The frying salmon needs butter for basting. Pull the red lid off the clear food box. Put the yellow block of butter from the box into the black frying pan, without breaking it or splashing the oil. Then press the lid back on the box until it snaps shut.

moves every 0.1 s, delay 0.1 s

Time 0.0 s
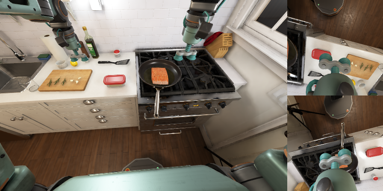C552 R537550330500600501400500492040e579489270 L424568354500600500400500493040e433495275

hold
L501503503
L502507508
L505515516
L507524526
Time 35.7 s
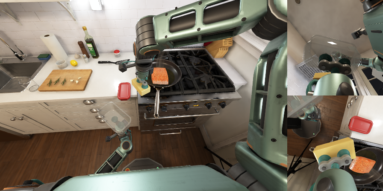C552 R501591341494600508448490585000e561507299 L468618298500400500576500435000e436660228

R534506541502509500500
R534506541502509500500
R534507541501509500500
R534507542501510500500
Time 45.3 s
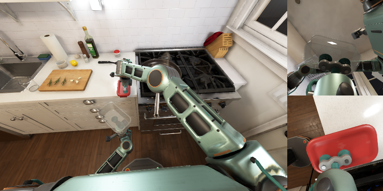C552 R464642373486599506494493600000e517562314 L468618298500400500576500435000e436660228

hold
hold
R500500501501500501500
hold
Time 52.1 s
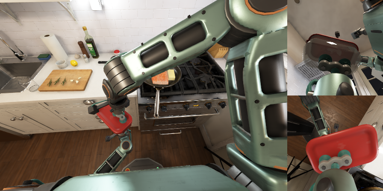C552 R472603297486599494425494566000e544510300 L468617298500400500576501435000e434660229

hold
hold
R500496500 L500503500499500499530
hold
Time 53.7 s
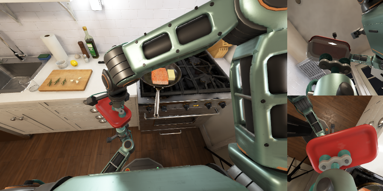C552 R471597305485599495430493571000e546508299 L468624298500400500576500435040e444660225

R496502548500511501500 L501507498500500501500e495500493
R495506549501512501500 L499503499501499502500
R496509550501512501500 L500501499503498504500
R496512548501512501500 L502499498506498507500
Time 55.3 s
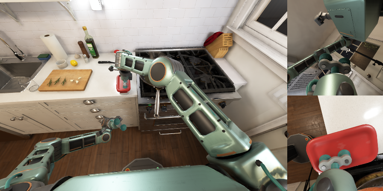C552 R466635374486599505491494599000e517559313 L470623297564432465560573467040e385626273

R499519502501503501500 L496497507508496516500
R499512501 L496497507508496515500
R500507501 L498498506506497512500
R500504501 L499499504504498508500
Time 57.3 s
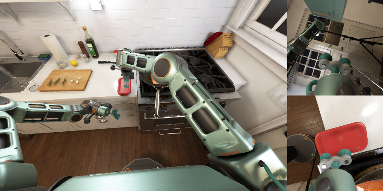C552 R472625373488599506491493599040e525547314 L464621311595496468505600502040e373570287

R538467483498496497500 L495499516513497513500
R541469482498496497500 L495499516514498512500
R542472482498496497500 L495500515515499510500
R544474481498496497500 L495501516516499510500
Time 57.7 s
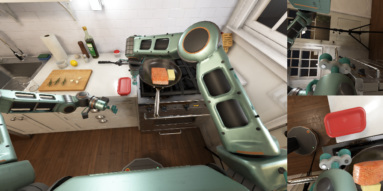C552 R489612365492600504485495599040e542529313 L461620317595518473488597523040e375556288

R545475480498496497500 L495502516517500510500
R546476480498496496500 L495502517516501510500
R546477481498496496500 L495502518516501511500
R544479482498497497500 L495502518515502511500
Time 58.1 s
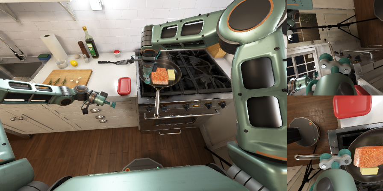C552 R508601357497600502479497598040e559516308 L459621325590538480474585545040e380545290

R541481482498497497500 L495502518515503511500
R531486486 L496502519515503512500
R519491492499498498500 L496502520514504512500
R509496497 L496502521514505513500
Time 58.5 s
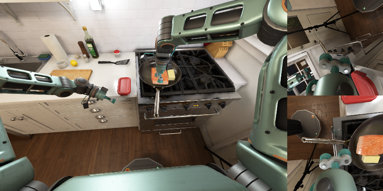C552 R522595351499600501475499597040e569510302 L457622333581557486464568564040e388535293

R503499500499500499500 L495502522514505513500
L496502522512506513500
L498502523512507513500
L499502523512507514500
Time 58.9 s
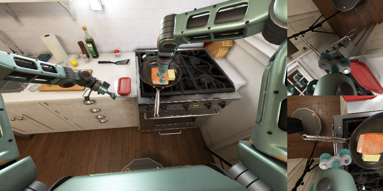C552 R523594351500600500475500597040e569509301 L455623343567574492459546579040e401528296

L499501523511507514500
R500500499 L500501524509508514500
L500502525509509514500
L501501525508509515500
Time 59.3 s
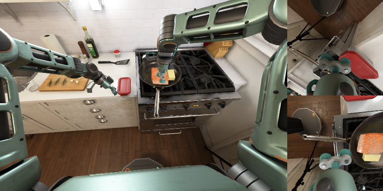C552 R523594351500600500475500597040e569509301 L455624354549587496462525589040e415524300

L502501526507509515500
L504501527507510515500
L505501527506511515500
L505501528504511515500
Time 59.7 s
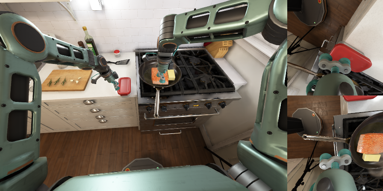C552 R523594351500600500475500597040e569509301 L456624366528596499473508596040e432525303

L507501528503511515500
L508501527502510515500
L509500526502510514500
R500500500 L507500520501508511500
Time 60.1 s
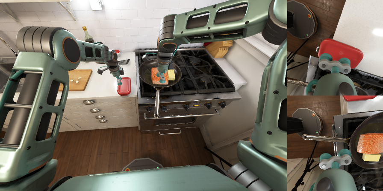C552 R523594351500600500475500597040e569509301 L459624378506600499488501599040e448533307

L504500513501505507500
L502500506
hold
hold
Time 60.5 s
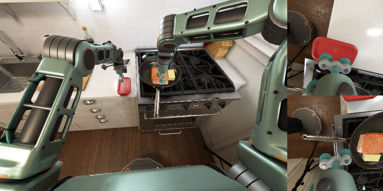C552 R523594351500600500475500597040e569509301 L461624381500600500492500600040e451537309

hold
L500505500
L500511500500500500460
L500519500
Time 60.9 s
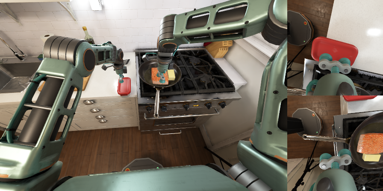C552 R523594351500600500475500597040e569509301 L460627381500600500492500600040e451538309

L499525500500501501500
L499525500
L500520500
L500515499
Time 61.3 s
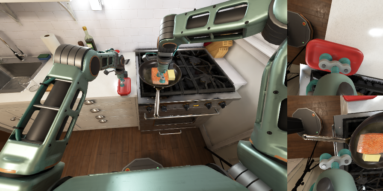C552 R523594351500600500475500597040e569509301 L460637381499600500493500600000e452545311

L500511499
L500508500
L500505500
L499499500
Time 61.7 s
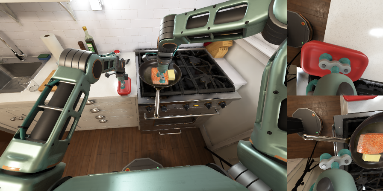C552 R523594351500600500475500597040e569509301 L460641381499600500493500600000e452547312

L499492500
L498481501
L498475501
L498479501
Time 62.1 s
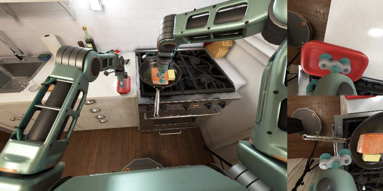C552 R523594351500600500475500597040e569509301 L460634381499600500493500600000e452543311

L498485500
L499493500
hold
hold
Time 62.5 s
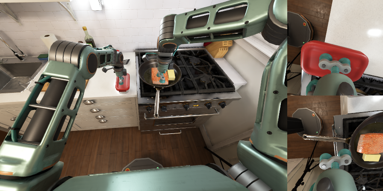C552 R523594351500600500475500597040e569509301 L459630381499600500493500600000e452541310

hold
L499499500500497500500
L498499501500494500500
L496499503500491500500
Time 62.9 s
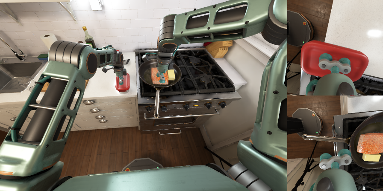C552 R523594351500600500475500597040e569509301 L459630382499600500489500599000e451541310

L494500505500487500500
L493500506500484500500
L493500506500483500500
L493501505500482500500
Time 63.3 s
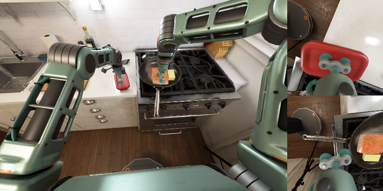C552 R523594351500600500475500597040e569509301 L456630384499600500467500594000e449543311

L492501505501482500500
L492501506500482500500
L492501506500482500500
L492502506500482500500
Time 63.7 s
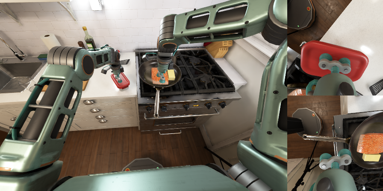C552 R523594351500600500475500597040e569509301 L453631387500600500442500581000e446546312

L493502506500483500500
L493502505500483500500
L493502505500482500500
L493501506500482500500
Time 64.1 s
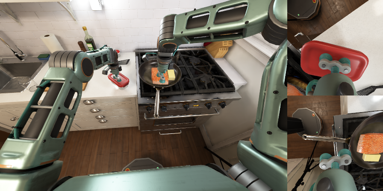C552 R523594351500600500475500597040e569509301 L450632389500600500422500563000e444550313

L493502505500483500500
L493503505500483500500
L493503506500482500500
L493503506500483500500
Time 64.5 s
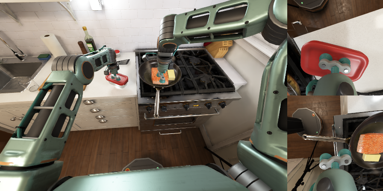C552 R523594351500600500475500597040e569509301 L447633391500600499408501540000e442555315

L493503505500483501500
L493504505500483501500
L494504505500483500500
L494505504501483500500
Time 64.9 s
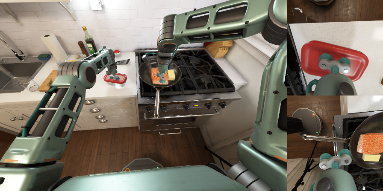C552 R523594351500600500475500597040e569509301 L444634394500600499401500515000e442561315

L495507503500483500500e501518501
L496507503500487500500e502520502
L498509502500491500500
L500509501500495500500
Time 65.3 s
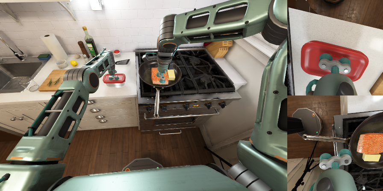C552 R523595351500600500475500597040e569509301 L442638395500600499400500495000e442569316

L500510500
L500506500
L499504500
L500503500500500500500
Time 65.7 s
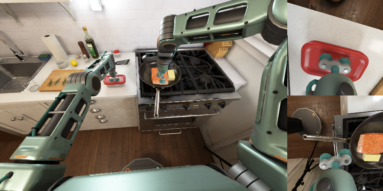C552 R523595351500600500475500597040e569509302 L442641395500600500400500493000e442572316

hold
hold
L499503499499500500530
hold
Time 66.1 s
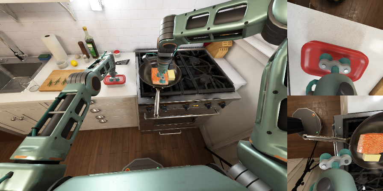C552 R523595351500600500475500597040e569509302 L442641395500600500400500493000e442571316

hold
hold
L500501500
hold
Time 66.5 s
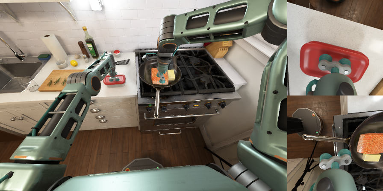C552 R523595351500600500475500597040e569509301 L442641395500600499400500493040e442572316

L500497500
L500493500
L500485498
L500475496
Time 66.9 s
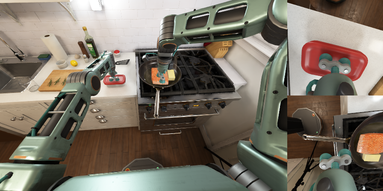C552 R523595351500600500475500597040e569509301 L442638395500600499400500493040e442568316

L499465491
L498459484
L498455479
L497455478
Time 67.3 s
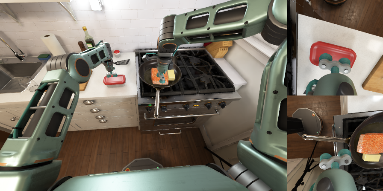C552 R523595351500600500475500597040e569509301 L441622389500600500400500493040e438546312

L498462481
L498473486
L499485492
hold
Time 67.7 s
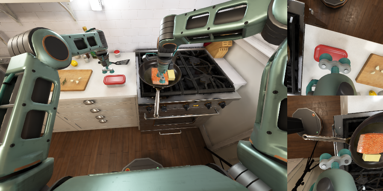C552 R523595351500600500475500597040e569509302 L441609383500600500400500493040e435532308

L500499500
hold
hold
hold
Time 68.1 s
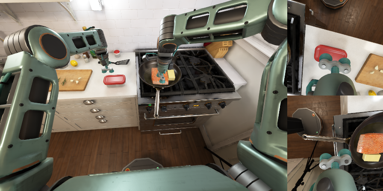C552 R523595351500600500475500597040e569509301 L441609382500600499400500493040e435532307

hold
hold
hold
hold
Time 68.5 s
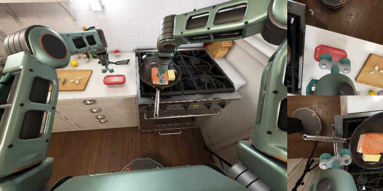C552 R523595351500600500475500597040e569509301 L441609382500600499400500493040e435532307

hold
hold
hold
hold
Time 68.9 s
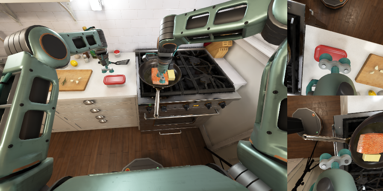C552 R523595351500600500475500597040e569509301 L441609382500600499400500493040e435532307

hold
hold
hold
